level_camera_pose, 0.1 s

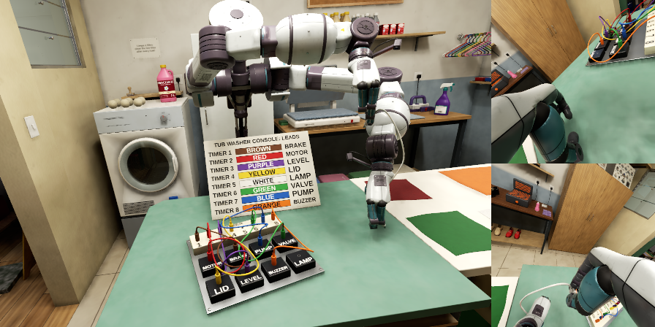R 344 168 763, 9 99 -4, -40 0 -92, 0, tips 21 43 153, 24 69 155, 9 56 79. L 378 510 743, 1 100 -1, 32 0 95, 18, tips 24 -31 133, 25 -85 135, 8 -55 92. Base. Camera 536, -2 35 94, 100 7 0
R586542441509599496460500408000t500500500i500500500m500500500 L595628436501600499532500595018t500500500i500500500m500500500 B500500500

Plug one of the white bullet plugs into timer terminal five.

Rt504519494i503482493m500499501 Li500501500m500500501
